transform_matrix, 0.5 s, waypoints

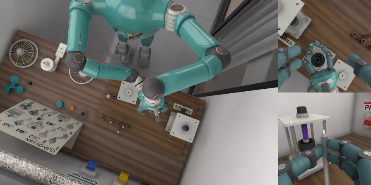R 552 243 156, 69 72 -6, 72 -69 1, 2, tips 0 -9 145, 12 10 146, -12 10 146. L 553 205 316, 31 14 -94, 40 -91 0, 71, tips 0 45 146, 12 -44 147, -12 -43 146. Base. Camera 542 138 1086, -7 -1 -100, -20 98 0
right matrix: 0.035 0.722 0.692 0.552 0.055 -0.692 0.719 0.243 0.998 0.013 -0.064 0.156; gripper: 0.002; thumb: 0.000 -0.009 0.145; index: 0.012 0.010 0.146; middle: -0.012 0.010 0.146
left matrix: 0.861 0.404 0.308 0.553 0.379 -0.915 0.140 0.205 0.339 -0.004 -0.941 0.316; gripper: 0.071; thumb: 0.000 0.045 0.146; index: 0.012 -0.044 0.147; middle: -0.012 -0.043 0.146
base: 0.000 0.000 0.000

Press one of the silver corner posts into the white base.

right matrix: 0.045 0.723 0.689 0.552 0.063 -0.690 0.721 0.243 0.997 0.011 -0.077 0.144; gripper: 0.000; thumb: 0.000 0.021 0.126; index: 0.012 -0.016 0.133; middle: -0.012 -0.016 0.133
left matrix: 0.862 0.404 0.307 0.554 0.379 -0.915 0.140 0.205 0.338 -0.004 -0.941 0.315; gripper: 0.072; index: 0.012 -0.043 0.147
